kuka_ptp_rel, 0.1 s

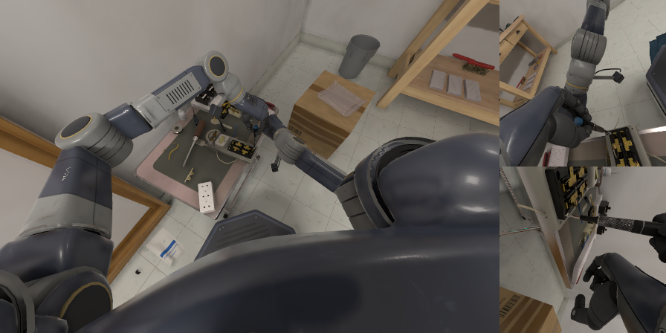R joints 93 35 -118 112 -18 -49 -9, 490 -270 521, 52 -62 -59, 77 64 0, 13, tips 18 27 106, 18 67 108, 7 44 74, -10 40 66, -21 39 59. L joints -2 78 -79 60 107 -72 -62, 439 -154 610, 0 -3 -100, 46 89 -3, 5, tips 15 -37 124, 24 -55 125, 6 -58 125, -10 -43 56, -22 -42 51. Torso joints 242. Camera 92 -21 1082, 42 -13 -90, -31 -95 0

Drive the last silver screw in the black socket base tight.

R: PTP_REL {A1 -0.01, A2 0.03, A3 0.03, A4 -0.01, A5 0.06, A6 0.02, A7 -0.01}
R: GRIP(13.3)
L: PTP_REL {A1 2.32, A2 0.60, A3 -2.31, A4 5.45, A5 -5.22, A6 5.53, A7 12.85}
L: GRIP(0.0)
L: SET_thumb({thumb_x -0.2, thumb_y -0.9, thumb_z 0.0})
